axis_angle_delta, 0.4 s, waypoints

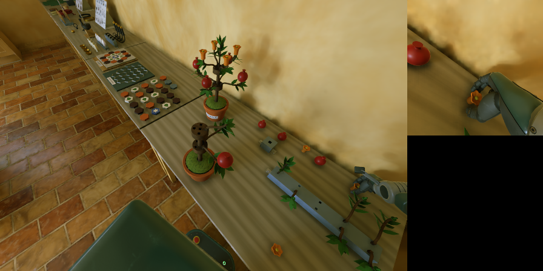R 679 -409 840, 0 0 -100, 96 -27 0, 37, tips 15 20 125, 24 72 125, 7 72 125, -10 40 65, -21 39 59. Base. Camera 116 37 1513, 50 34 -79, 56 -83 0

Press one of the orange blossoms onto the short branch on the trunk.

position: 0.0 0.0 0.0; gripper: 2.2; thumb: 0.0 0.7 0.0; index: 0.0 -0.8 0.0; middle: 0.0 -0.8 0.0; ring: 0.0 0.0 0.0; little: 0.0 0.0 -0.1
base: 0.0 0.0 0.0
